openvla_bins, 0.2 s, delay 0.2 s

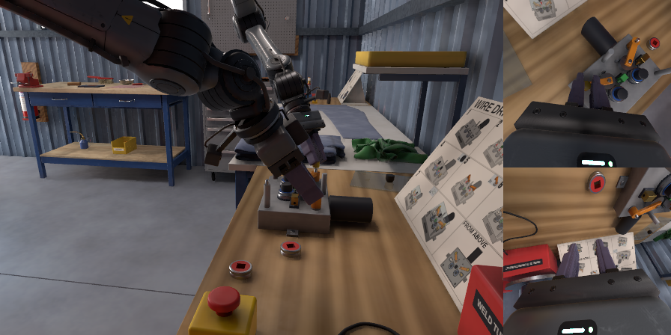R 89 31 554, 57 69 44, -13 -46 88, 34. L 163 -22 877, 32 91 -26, -86 16 -49, 16. Base. Camera 359, 0 -95 -31

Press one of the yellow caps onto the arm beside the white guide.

128 128 128 128 128 128 92 128 130 129 127 128 128 1 128 128 128
